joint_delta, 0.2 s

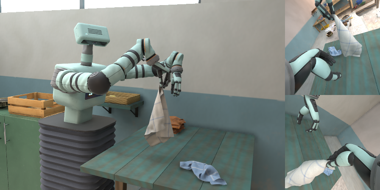R joints 88 46 -39 100 108 -115 77, 525 -72 1167, 0 0 -100, 89 45 0, 0, tips 12 33 106, 19 43 106, 3 43 107. L joints 87 59 -54 93 126 -89 31, 523 120 1105, -17 0 -98, -62 78 11, 32, tips 13 -17 105, 18 -61 105, 3 -62 106. Torso joints 248. Base. Camera 926 -1256 1324, -39 91 -16, 92 40 3

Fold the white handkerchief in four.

R501502500503502499503500t502515496i498490496m500495497 L466505517488509543503501t500500500i500500500m500499500 B500500500
